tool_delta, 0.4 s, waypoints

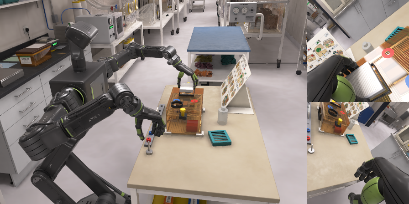R -46 553 870, -1 100 0, 78 0 62, 38, tips 15 20 124, 21 74 125, 4 73 125, -12 74 122, -28 76 109. L 166 641 1518, -2 100 -3, -98 -1 20, 74, tips 16 -4 125, 21 -92 126, 4 -92 126, -13 -92 122, -27 -89 109. Base. Camera 1665, -2 44 90, 100 5 0

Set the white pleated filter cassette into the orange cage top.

R500500500500500500501t500500500i500500500m500500500l500500501 L501498510500500501486t499487500i500506500m500504500r500503500l500499500 B500500500
